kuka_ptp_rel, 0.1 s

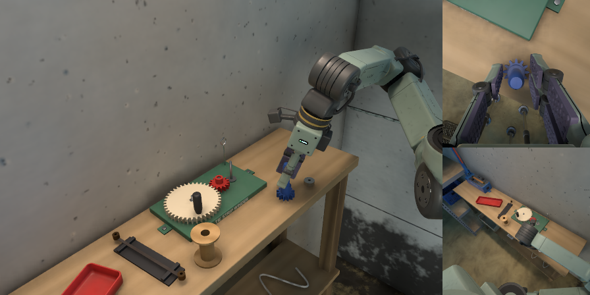R joints 52 103 -51 141 -70 97 69, 517 123 60, 30 14 -94, 42 -91 0, 34. Torso joints 533. Camera 121 677 552, 62 -58 -53, -71 -71 -6

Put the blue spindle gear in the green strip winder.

PTP_REL {A1 0.02, A2 -0.03, A3 -0.02, A4 0.05, A5 -0.03, A6 -0.02, A7 0.01}
GRIP(1.6)
